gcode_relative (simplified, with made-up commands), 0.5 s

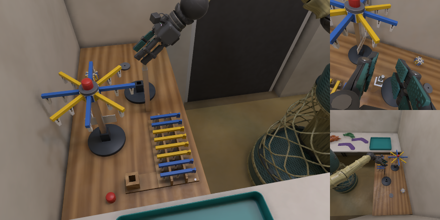R 885 -325 1029, 73 -15 -67, -20 -98 0, 38. Base. Camera 1056 314 1497, -24 -60 -76, -93 37 0

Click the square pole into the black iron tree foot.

G91 G1 X-0.6 Y2.3 Z-32.7 A0.2 B0.5 C0.0 S37.7
